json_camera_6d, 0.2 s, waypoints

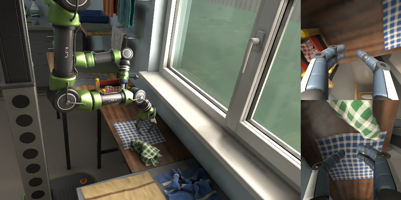R -27 167 1255, -11 87 48, -92 10 -38, 28, tips 0 -23 146, 12 22 146, -12 22 147. L -169 -49 1474, -10 80 60, -4 59 -80, 28, tips 0 23 146, 12 -22 147, -12 -22 147. Base. Camera 822, 10 -87 -48
{"right": {"position": [-0.027, 0.167, 1.255], "rotation": [0.378, 0.480, -0.791, -0.920, 0.097, -0.381], "gripper": 0.028, "thumb": [0.000, -0.023, 0.146], "index": [0.012, 0.022, 0.146], "middle": [-0.012, 0.022, 0.147]}, "left": {"position": [-0.169, -0.049, 1.474], "rotation": [0.994, 0.105, 0.022, -0.045, 0.594, -0.803], "gripper": 0.028, "thumb": [0.000, 0.023, 0.146], "index": [0.012, -0.022, 0.147], "middle": [-0.012, -0.022, 0.147]}, "base": [0.000, 0.000, 0.000]}

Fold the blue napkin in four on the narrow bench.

{"right": {"position": [-0.027, 0.167, 1.255], "rotation": [0.378, 0.480, -0.791, -0.920, 0.096, -0.381], "gripper": 0.027, "thumb": [0.000, -0.023, 0.146], "index": [0.012, 0.022, 0.147], "middle": [-0.012, 0.022, 0.147]}, "left": {"position": [-0.154, -0.024, 1.454], "rotation": [0.964, 0.205, -0.169, -0.259, 0.591, -0.764], "gripper": 0.028, "thumb": [0.000, 0.023, 0.146], "index": [0.012, -0.022, 0.147], "middle": [-0.012, -0.022, 0.147]}, "base": [0.000, 0.000, 0.000]}
